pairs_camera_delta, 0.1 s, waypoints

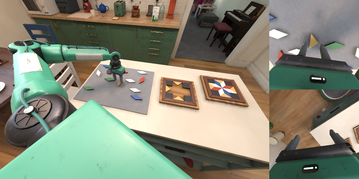R 611 201 179, 0 65 76, -79 -46 40, 110. L -122 -73 753, 0 66 76, -89 -34 30, 44. Base. Head 38 49. Camera 576, 0 -65 -76

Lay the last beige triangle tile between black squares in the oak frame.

R: position x=+0 y=+0 z=+0 rotation rx=+0.1 ry=+0.0 rz=+0.0 | L: position x=+0 y=+2 z=+3 rotation rx=+0.1 ry=+0.4 rz=+0.5 | base forward=+0 left=-1 turn_left=+0.0 | head pan=-0.8 tilt=-0.1
